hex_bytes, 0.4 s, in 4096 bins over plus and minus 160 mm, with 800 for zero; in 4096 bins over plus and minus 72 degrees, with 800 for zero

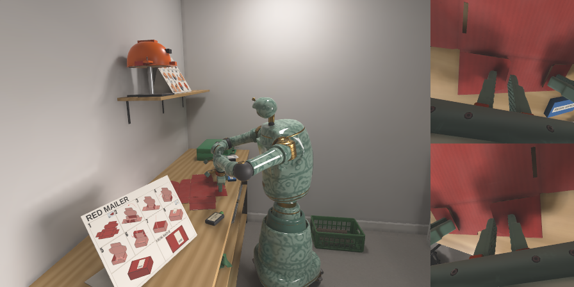R 6 642 1632, 1 94 -34, -6 34 94, 20. L 13 641 1508, -4 94 34, -5 -35 94, 20. Base. Camera 668, -1 23 97, 100 3 0

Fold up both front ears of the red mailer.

7DD7E34E173E8D27E9B317D58004D18CA8CA818B308057FF800
